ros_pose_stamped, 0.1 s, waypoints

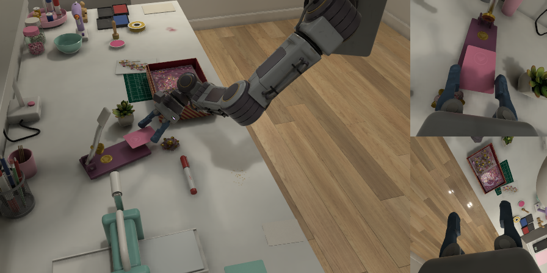R 333 -142 489, 11 19 -98, 96 22 15, 72. L 478 233 50, 57 57 -59, 71 -70 1, 62. Base. Camera 151 1044 775, 15 -74 -66, -98 -19 0
right_pose: {position: {x: 0.3333, y: -0.1418, z: 0.4887}, orientation: {x: -0.616, y: -0.780, z: -0.110, w: 0.014}}
right_gripper: {position: 0.0720}
left_pose: {position: {x: 0.4784, y: 0.2326, z: 0.0497}, orientation: {x: -0.820, y: -0.347, z: -0.421, w: 0.172}}
left_gripper: {position: 0.0623}
base: {forward: 0.0000, left: 0.0000, turn_left: 0.000}

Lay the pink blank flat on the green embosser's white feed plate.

right_pose: {position: {x: 0.3333, y: -0.1418, z: 0.4886}, orientation: {x: -0.616, y: -0.780, z: -0.110, w: 0.014}}
left_pose: {position: {x: 0.4755, y: 0.2294, z: 0.0653}, orientation: {x: -0.822, y: -0.343, z: -0.420, w: 0.173}}
left_gripper: {position: 0.0564}
base: {forward: -0.0002, left: 0.0002, turn_left: 0.000}
